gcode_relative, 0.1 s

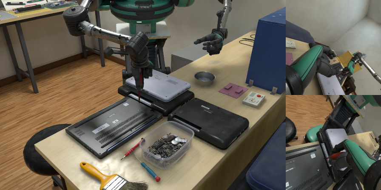R 490 -68 95, 10 2 -99, -98 19 -10, 9, tips 16 33 124, 24 58 126, 6 56 125, -10 43 56, -22 42 51. L 363 211 207, 37 -93 -2, -93 -36 -3, 42, tips 15 -18 124, 23 -75 126, 6 -75 125, -10 -40 66, -21 -39 60. Base. Camera 1373 -137 584, -85 8 -51, 11 99 -2

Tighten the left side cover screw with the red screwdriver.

T1 G91 G1 X0.1 Y-0.5 Z-0.5 A-0.2 B0.1 C-10.2 S0.6
T2 G91 G1 X0.0 Y0.0 Z0.0 A0.0 B0.0 C0.0 S42.0
